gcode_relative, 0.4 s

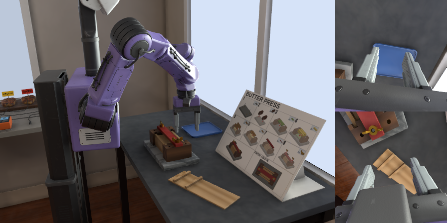R 385 -123 179, 0 1 -100, 100 0 0, 68. L 480 361 181, 0 0 -100, 97 23 0, 44. Base. Camera 163 -1246 651, 13 93 -33, 99 -14 -3

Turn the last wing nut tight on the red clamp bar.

T1 G91 G1 X23.8 Y-56.1 Z31.5 A0.0 B0.0 C0.0 S93.8
